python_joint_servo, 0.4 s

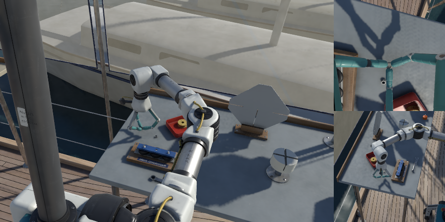R joints 102 10 -94 58 -85 89 -114, 663 52 6, 0 0 -100, 95 -31 0, 9, tips 0 -11 166, 10 5 167, -9 5 167. Torso joints 244. Camera -216 -291 855, 77 20 -61, 28 -96 4
arm.servo_j([1.778, 0.167, -1.649, 1.009, -1.483, 1.548, -1.991])
arm.gripper.move(0.009)
arm.move_thumb(0.000, -0.011, 0.166)
arm.move_index(0.010, 0.005, 0.167)
arm.move_middle(-0.009, 0.005, 0.167)
torso.move(0.244)

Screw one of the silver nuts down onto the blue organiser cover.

arm.servo_j([1.850, 0.325, -1.615, 1.326, -1.441, 1.600, -2.187])
arm.gripper.move(0.000)
arm.move_thumb(0.000, -0.007, 0.164)
arm.move_index(0.004, 0.002, 0.164)
arm.move_middle(-0.004, 0.002, 0.164)
torso.move(0.245)
